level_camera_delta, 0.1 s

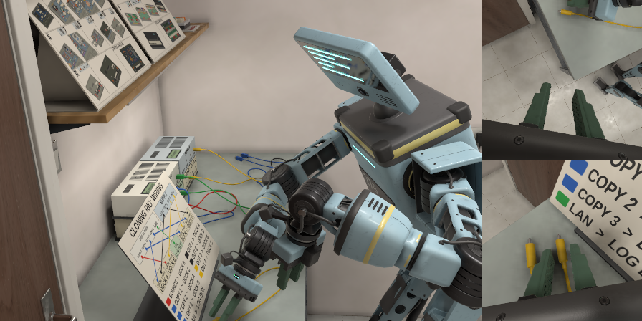R -98 881 1165, -55 72 -42, -75 -20 64, 23. L 67 677 1008, -21 96 20, 71 0 71, 29. Base. Camera 900, -2 37 93, 100 5 0

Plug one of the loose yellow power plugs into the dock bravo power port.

R499502499500500500501 L500500500 B500500500
